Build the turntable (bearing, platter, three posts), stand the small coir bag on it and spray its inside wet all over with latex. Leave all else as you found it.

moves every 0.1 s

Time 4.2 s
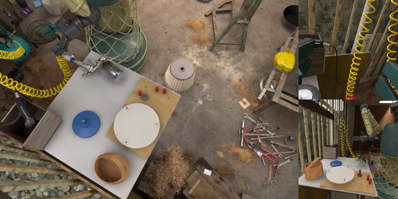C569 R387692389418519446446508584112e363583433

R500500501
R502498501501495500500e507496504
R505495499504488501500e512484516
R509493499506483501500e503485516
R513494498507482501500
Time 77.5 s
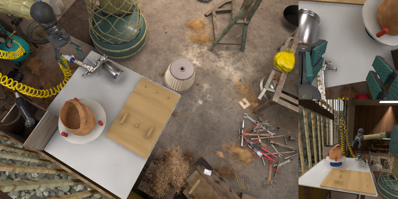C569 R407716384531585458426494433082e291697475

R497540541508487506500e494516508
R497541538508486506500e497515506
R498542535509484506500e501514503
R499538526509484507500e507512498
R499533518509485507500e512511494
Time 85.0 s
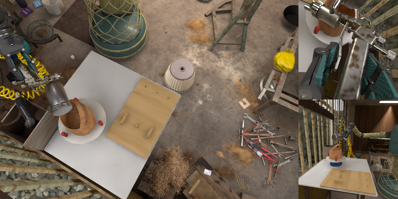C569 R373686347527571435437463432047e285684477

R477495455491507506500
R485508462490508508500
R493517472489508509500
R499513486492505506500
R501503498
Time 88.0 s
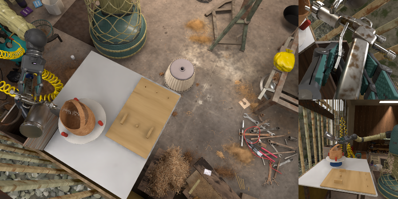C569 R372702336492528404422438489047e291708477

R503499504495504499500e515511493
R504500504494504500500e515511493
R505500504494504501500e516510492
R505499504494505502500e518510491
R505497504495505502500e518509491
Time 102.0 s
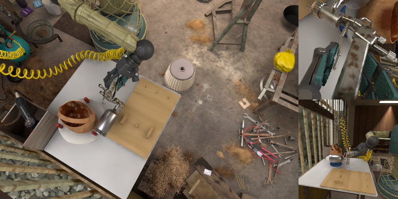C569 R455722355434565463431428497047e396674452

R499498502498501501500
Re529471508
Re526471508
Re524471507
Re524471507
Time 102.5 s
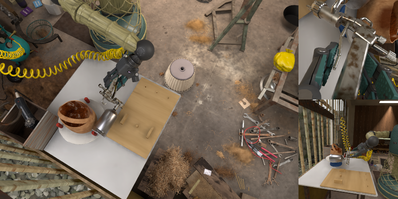C569 R455722355433565464431428497047e397674452

Re525471507
Re524470507
R499497503e535442512
hold
R498492503497501499500
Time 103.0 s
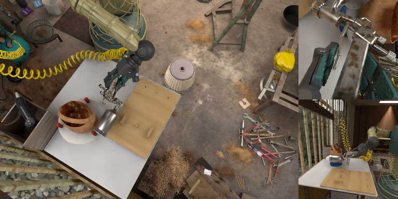C569 R455722355433564463432427497047e402657455

hold
hold
hold
hold
hold
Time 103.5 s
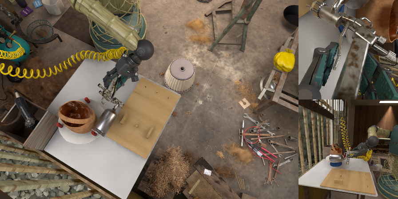C569 R455722355433565463431427497047e402656455

hold
hold
hold
hold
R505483510498499500500
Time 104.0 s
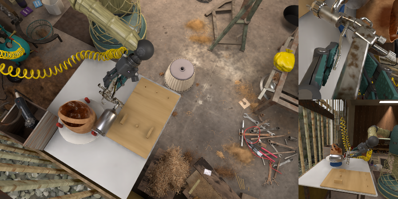C569 R455722355433565463431427497047e402656455

R510468520498498500500
R508460532497495500500
R501463540498493501500
R492474546499493500500
R485484550499494500500e467472502
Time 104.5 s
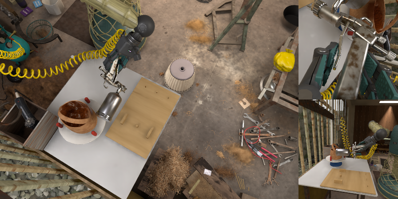C569 R456705375438564454432427490047e384633457

R473491547499495500500e465469505
R463493541499496500500e461474505
R457495536500497500500e456485503
R454497533500498500500e454491503
R452497531499498500500e452492505
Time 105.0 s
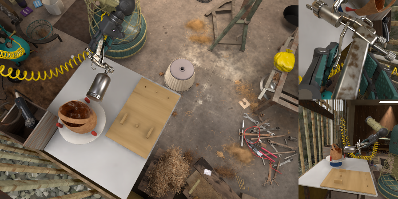C569 R437703393442564450434427484047e363620460

R452496529499497500500e452493507
R449494522499496500500
R446492514499495500500
R445491507499495500500
R445489502498495500500
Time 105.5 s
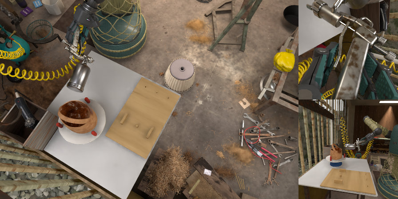C569 R409701402447565445436427476047e333613469

R448486498498495500500
R449484494498494499500e448506520
R456480485497493496500
R463478474496492494500
R470479464495493494500
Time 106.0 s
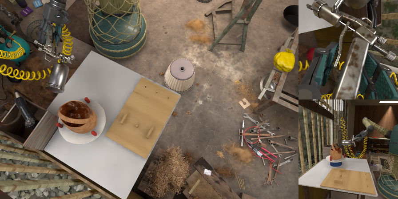C569 R384692394459566437436430468047e304613483

R475483458495494495500
R477487455496494495500
R478489454496494495500
R478490453496495495500e495522490
R480491452496495495500
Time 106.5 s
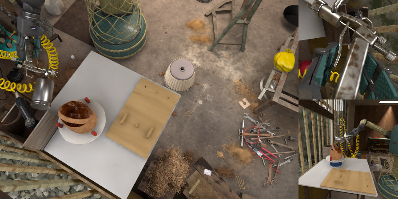C569 R370686369473567430435434462047e293619486

R482494453496495495500
R483495452495495495500
R485497451495494494500
R488500451495493494500
R495507455495491492500e512533476
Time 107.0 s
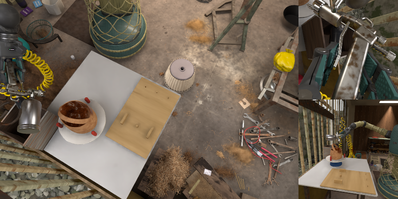C569 R360686341487566426434438457047e293627482

R502513463495489491500
R503509480496493494500
R503501495
hold
hold
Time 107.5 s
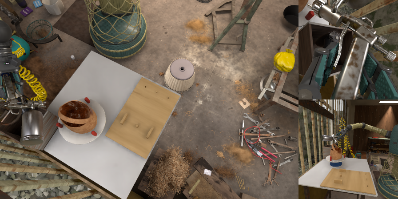C569 R361690331500564423434442452047e293635479

hold
R500498502498500498500
R501497502498499497500
R502497503499499498500
hold
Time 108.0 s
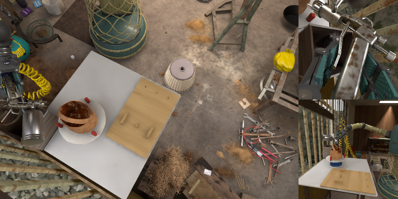C569 R361690330501564423434442451047e292635479

hold
hold
hold
R504505505492500497500
R508514509485499495500
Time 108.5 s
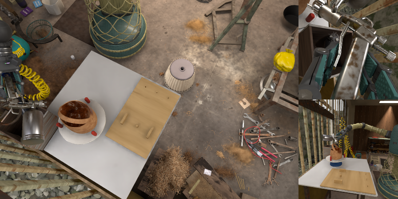C569 R361691331501560420433441455047e292636479

R510520511484498494500
R510519510486498495500
R507515507490498495500
R503509505494497494500
R500504504496497494500
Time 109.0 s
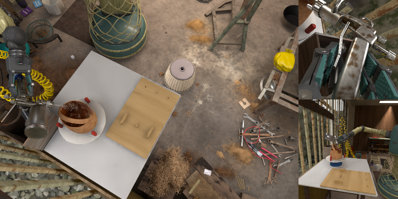C569 R365701334509541409429439465047e283650481

R499502505495499495500
R501503505495500495500
R502503505496500495500
R501503505496500497500
R502501505495501497500
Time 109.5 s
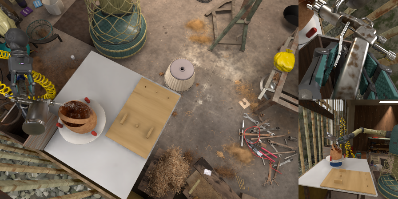C569 R365703335513534407425442469047e279659483

R502501506495502497500
R503501506495502498500
R504500507495502499500
R504498508495504499500
R506497510495506499500
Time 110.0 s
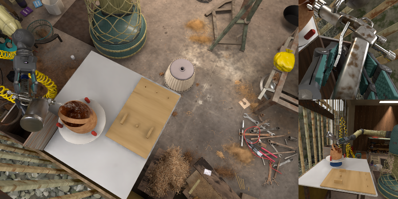C569 R366704338508527404422442477047e279664483

R508496513495507500500
R510496514494509502500
R512494514494510502500
R513494514495510503500
R513494514496510503500
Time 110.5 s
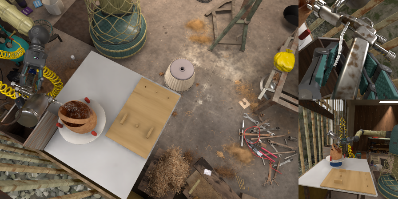C569 R371703344490519402422438496047e283667478

R512493513496509503500
R511493511497509503500
R509494509498507503500
R507494507499506503500
R505494506499505502500
